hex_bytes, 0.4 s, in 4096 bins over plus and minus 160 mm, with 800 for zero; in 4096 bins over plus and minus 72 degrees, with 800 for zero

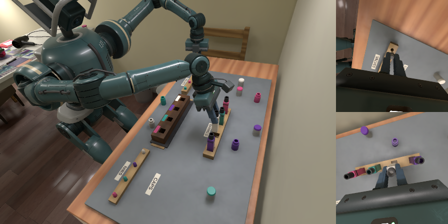R 114 487 484, 30 94 -15, -45 0 -89, 20. L 100 517 939, -1 100 0, 96 1 -28, 10. Base. Camera 604, -7 67 74, 99 11 0

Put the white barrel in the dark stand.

5145B4619800800800E8F8017FD7F6800800800FFF800800800
